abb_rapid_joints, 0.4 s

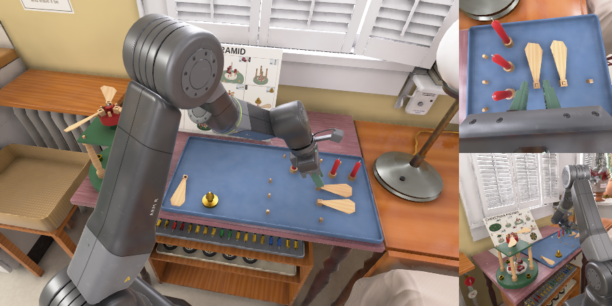R joints 8 42 86 -40 42 86, 622 -228 50, 20 -46 -86, -92 -40 0, 25. Torso joints 310. Base. Camera 61 -282 643, 60 38 -70, 54 -84 1
MoveAbsJ [8.2,42.0,86.1,-39.6,42.1,85.9], vmax, fine, tool0;
g_MoveTo 25.4;
Set_torso [309.8];
Set_base [0.0,0.0,0.0];

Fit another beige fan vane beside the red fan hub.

MoveAbsJ [9.5,44.3,85.9,-40.3,39.7,86.4], vmax, fine, tool0;
Set_base [-0.1,0.2,0.0];
